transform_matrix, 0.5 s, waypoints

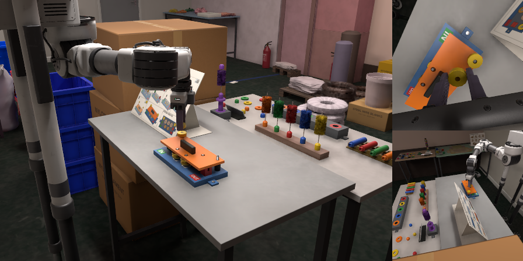R 540 -72 114, 0 1 -100, 66 75 1, 32. Base. Camera -27 -1035 550, 50 78 -38, 84 -55 0
matrix: -0.752 0.659 0.002 0.540 0.659 0.752 0.005 -0.072 0.002 0.005 -1.000 0.114; gripper: 0.032
base: 0.000 0.000 0.000

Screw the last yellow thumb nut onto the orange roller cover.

matrix: -0.978 0.206 0.001 0.560 0.206 0.978 0.005 -0.227 0.000 0.005 -1.000 0.122; gripper: 0.000
